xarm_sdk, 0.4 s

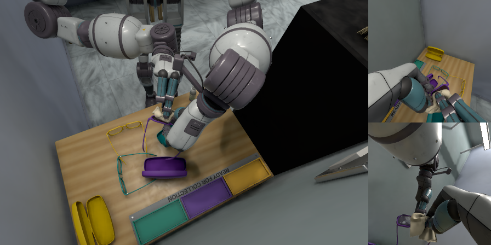R 645 2 261, 84 -16 -52, 52 -1 85, 0, tips 21 48 153, 25 67 155, 9 56 79. L 680 20 236, -50 -16 -85, -82 42 40, 0, tips 21 -47 152, 35 -63 155, 9 -65 154. Base. Camera 908 -6 743, -42 10 -90, 11 99 6
right.set_servo_cartesian([644.7, 2.5, 261.4, 121.1, 4.2, 81.7])
right.set_gripper_position(0)
right.move_thumb(20.9, 47.5, 153.1)
right.move_index(24.7, 66.9, 155.2)
right.move_middle(8.7, 55.6, 78.8)
left.set_servo_cartesian([679.7, 20.1, 235.8, 154.9, -20.0, -107.8])
left.set_gripper_position(0)
left.move_thumb(21.4, -46.9, 152.2)
left.move_index(35.0, -63.4, 154.9)
left.move_middle(9.1, -64.7, 153.5)
base.move(0.0, 0.0, 0.0)

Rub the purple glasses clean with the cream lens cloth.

right.set_servo_cartesian([590.4, 51.1, 277.3, 117.0, 19.4, 83.6])
right.move_thumb(22.9, 60.4, 149.1)
right.move_index(26.6, 54.9, 151.1)
right.move_middle(8.7, 55.6, 79.4)
left.set_servo_cartesian([679.4, 20.0, 237.3, 155.0, -20.0, -107.9])
left.move_thumb(24.7, -73.1, 141.1)
left.move_index(30.1, -48.9, 148.6)
left.move_middle(7.6, -52.7, 147.1)
